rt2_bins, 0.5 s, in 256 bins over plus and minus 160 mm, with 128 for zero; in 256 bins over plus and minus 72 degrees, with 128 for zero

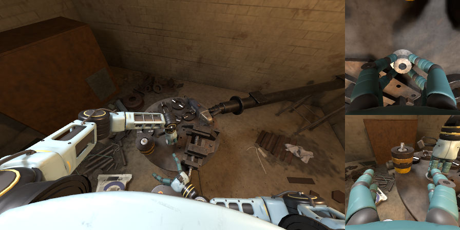R 249 64 851, 59 77 -26, 79 -61 0, 112, tips 18 -66 131, 19 66 131, -19 66 131, -19 -66 131. L 430 70 775, 0 0 -100, 86 51 0, 21, tips 19 19 131, 19 -19 131, -19 -18 131, -19 19 132. Base. Head 9 54. Camera 125 11 1472, 58 9 -81, 15 -99 0

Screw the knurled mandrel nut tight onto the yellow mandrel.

0 128 128 128 128 128 128 0 128 128 128 128 128 128 128 128 128 128 128 128 128 129 151 128 128 130 254 128 116 122 128 146 117 128 146 118 128 110 118 128 128 128 128 128
